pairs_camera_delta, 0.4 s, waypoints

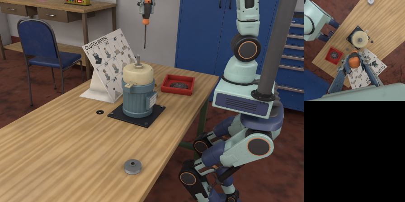R -22 -371 1037, -4 89 46, -84 23 -50, 30. Base. Camera 606, 4 -88 -46

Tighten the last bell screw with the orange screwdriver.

position x=+8 y=+46 z=+48 rotation rx=+1.5 ry=-28.7 rz=-15.2 grip=-8 | base forward=+0 left=+0 turn_left=+0.0
